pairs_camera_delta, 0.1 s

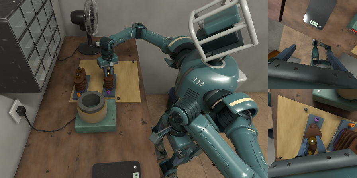R -154 -95 1047, -6 68 73, -84 36 -41, 26. L 122 200 607, -7 68 73, -30 -71 64, 110. Base. Camera 1747, 6 -69 -72

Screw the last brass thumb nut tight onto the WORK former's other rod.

R: position x=+0 y=+1 z=+1 rotation rx=-2.1 ry=+18.8 rz=+20.7 grip=-26 | L: position x=+0 y=+0 z=+0 | base forward=+0 left=+0 turn_left=+0.0
